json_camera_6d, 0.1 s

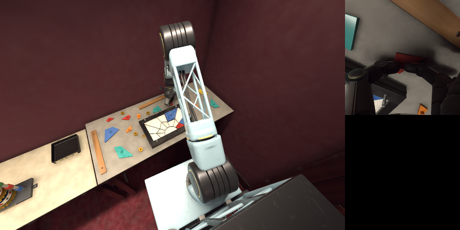R -16 -108 1159, 1 60 80, 48 -70 53, 7, tips 0 -17 157, 30 126 155, 0 13 160, -30 127 155. Base. Head -24 52. Camera 1706, 0 -62 -79
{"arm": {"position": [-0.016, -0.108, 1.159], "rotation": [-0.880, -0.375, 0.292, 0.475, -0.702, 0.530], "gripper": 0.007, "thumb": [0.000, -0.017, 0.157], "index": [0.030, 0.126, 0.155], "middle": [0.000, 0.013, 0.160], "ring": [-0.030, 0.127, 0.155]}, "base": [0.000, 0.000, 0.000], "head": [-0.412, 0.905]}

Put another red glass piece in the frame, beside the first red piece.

{"arm": {"position": [-0.016, -0.110, 1.154], "rotation": [-0.878, -0.378, 0.295, 0.479, -0.701, 0.528], "gripper": 0.000, "thumb": [0.000, -0.005, 0.150], "index": [0.030, 0.126, 0.156], "middle": [0.000, -0.008, 0.146], "ring": [-0.030, 0.126, 0.156]}, "base": [0.000, 0.000, 0.000], "head": [-0.413, 0.905]}
